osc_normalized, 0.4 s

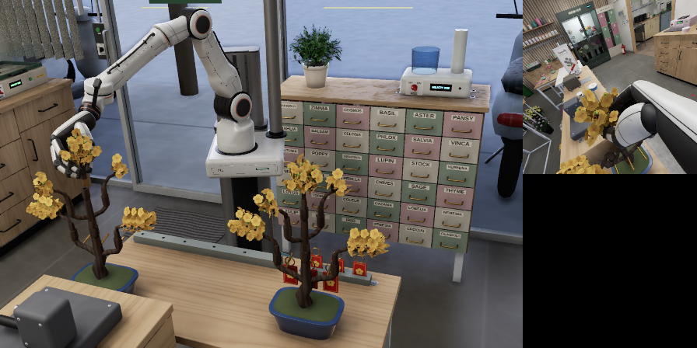R 682 -368 430, 66 43 -62, 50 -86 -7, 7, tips 20 50 177, 34 77 178, 10 80 178, -14 61 79, -31 59 71. Base. Camera 2027 240 1033, -90 -7 -43, -5 100 -6

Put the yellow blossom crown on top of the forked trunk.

[-0.006, 0.000, -0.005, -0.012, 0.004, -0.022, 1.00, 0.000, 0.000, 0.000, 0.000, 0.000, 0.000, 0.000, 0.000, 0.000, 0.000, 0.000, 0.000, 0.000, 0.000, 0.000, 0.000, 0.000, 0.000]
